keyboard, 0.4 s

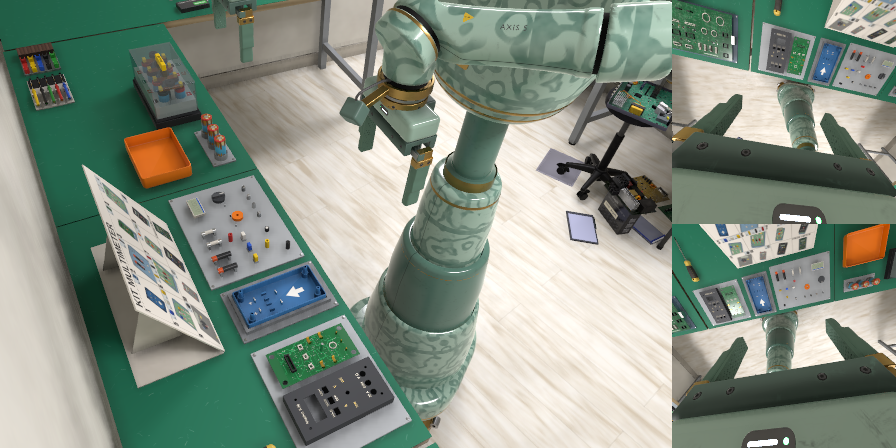R -139 540 929, 0 100 0, -48 0 87, 110. L 115 537 606, -1 100 0, -47 0 88, 110. Base. Camera 1953, 6 73 68, 100 -8 0

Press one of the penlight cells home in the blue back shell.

R> d1 f5 L> f6
